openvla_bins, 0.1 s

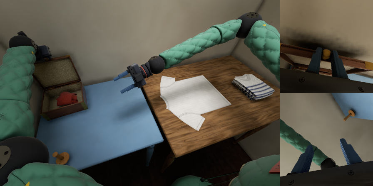R -98 -38 607, -86 49 -12, 40 81 43, 60. L -553 -212 736, -28 -6 96, 93 -28 25, 22. Base. Camera 1522, 0 -66 -75

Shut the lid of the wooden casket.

128 128 128 128 128 128 139 134 141 118 130 127 129 39 128 128 128
